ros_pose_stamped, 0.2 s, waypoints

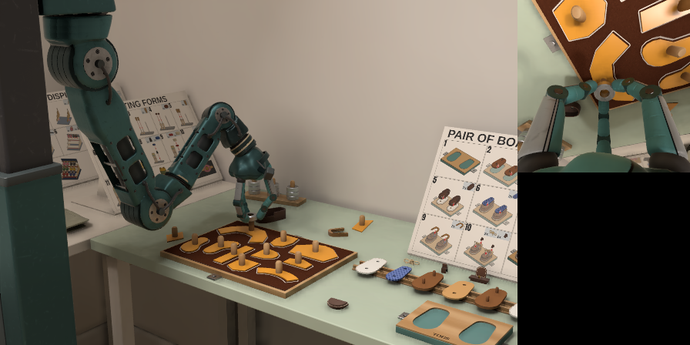R 454 -95 818, 0 0 -100, -62 79 0, 27, tips 0 -20 152, 20 11 152, -20 11 152. Base. Camera -736 -1102 1349, 74 61 -27, 63 -77 -1
pose: {position: {x: 0.4538, y: -0.0951, z: 0.8183}, orientation: {x: 0.326, y: -0.945, z: 0.001, w: 0.002}}
gripper: {position: 0.0275}
thumb: {thumb_x: 0.0000, thumb_y: -0.0204, thumb_z: 0.1523}
index: {index_x: 0.0199, index_y: 0.0115, index_z: 0.1519}
middle: {middle_x: -0.0197, middle_y: 0.0114, middle_z: 0.1522}
base: {forward: 0.0000, left: 0.0000, turn_left: 0.000}

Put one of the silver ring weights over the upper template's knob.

pose: {position: {x: 0.4556, y: -0.0960, z: 0.8082}, orientation: {x: 0.326, y: -0.945, z: 0.001, w: 0.002}}
gripper: {position: 0.0128}
thumb: {thumb_x: 0.0000, thumb_y: -0.0087, thumb_z: 0.1471}
index: {index_x: 0.0067, index_y: 0.0040, index_z: 0.1455}
middle: {middle_x: -0.0064, middle_y: 0.0038, middle_z: 0.1458}
base: {forward: -0.0001, left: 0.0000, turn_left: 0.000}
